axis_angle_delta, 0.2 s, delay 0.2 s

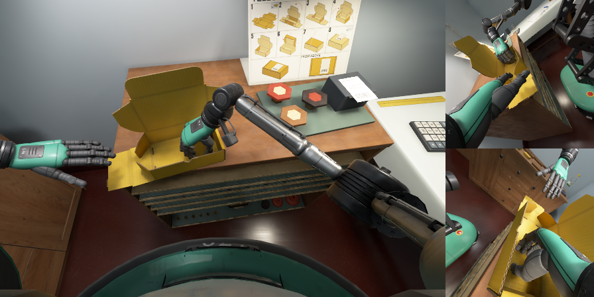R 400 69 849, 2 -8 -100, -18 98 -9, 29, tips 15 25 125, 21 68 125, 4 69 125, -12 69 121, -28 71 109. L 312 389 883, 5 -10 -99, -33 94 -11, 41, tips 75 -90 79, 27 -141 99, 4 -151 104, -17 -143 100, -38 -123 86. Base. Head 0 54. Camera 95 -1 1358, 54 0 -84, 0 -100 0

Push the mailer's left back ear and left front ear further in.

right position: 0.0 -0.1 -0.9; rotation: -0.98 -0.16 -0.08 1.0; gripper: 3.5; thumb: 0.0 0.0 0.0; index: -0.1 1.2 0.2; middle: -0.1 0.0 0.0; ring: 0.0 0.0 0.0; little: 0.0 0.1 0.0
left position: -0.1 -0.8 0.3; rotation: -0.37 -0.18 0.91 2.7; gripper: 2.9; thumb: -1.9 -1.3 -0.5; index: 0.0 -0.2 -0.2; middle: 0.0 -0.2 -0.1; ring: 0.0 -0.2 -0.1; little: -0.1 0.0 -0.1
base: 0.0 0.0 0.0
